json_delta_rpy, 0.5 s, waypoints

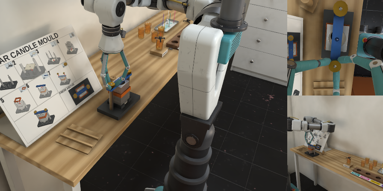R 359 -30 136, 0 0 -100, -91 42 0, 21, tips 0 -17 198, 16 4 198, -13 11 198. Base. Camera -131 678 718, 36 -72 -59, -87 -49 6

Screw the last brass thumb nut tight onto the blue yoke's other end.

{"arm": {"position": {"x": 0.5, "y": 0.7, "z": 31.8}, "rotation": {"roll": 0.0, "pitch": 0.0, "yaw": -0.5}, "grip": 0.16, "thumb": {"thumb_x": 0.0, "thumb_y": -4.2, "thumb_z": 0.3}, "index": {"index_x": 3.5, "index_y": 3.0, "index_z": 0.8}, "middle": {"middle_x": -3.6, "middle_y": 2.0, "middle_z": 0.5}}, "base": {"forward": 0.0, "left": 0.3, "turn_left": 0.0}}
